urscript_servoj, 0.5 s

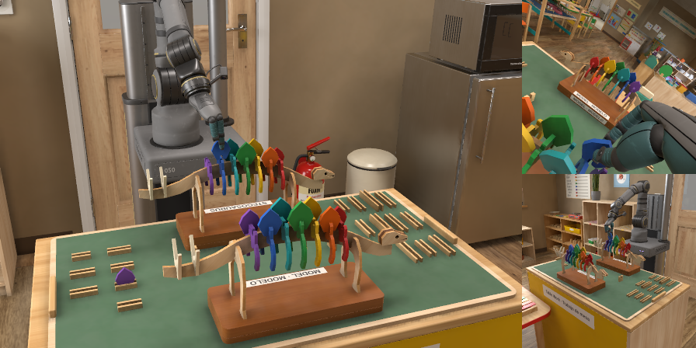R joints -3 -12 -7 133 25 23 -19, 434 29 236, 3 21 -98, 100 -3 3, 0, tips 13 33 105, 13 47 106, 6 37 56. Torso joints 498. Base. Camera 1560 -263 653, -87 30 -39, 32 95 0
servoj([-0.0552, -0.2155, -0.1186, 2.3145, 0.4419, 0.4011, -0.3255])
rq_move(255)
set_thumb([0.013, 0.033, 0.105])
set_index([0.013, 0.047, 0.106])
set_middle([0.006, 0.037, 0.056])
set_torso([0.498])
set_base([0.000, 0.000, 0.0000])

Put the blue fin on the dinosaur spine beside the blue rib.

servoj([-0.0800, -0.1956, -0.1368, 2.3469, 0.4857, 0.3417, -0.3679])
set_thumb([0.014, 0.039, 0.103])
set_index([0.014, 0.041, 0.104])
set_middle([0.006, 0.037, 0.057])
set_base([0.000, 0.000, 0.0001])
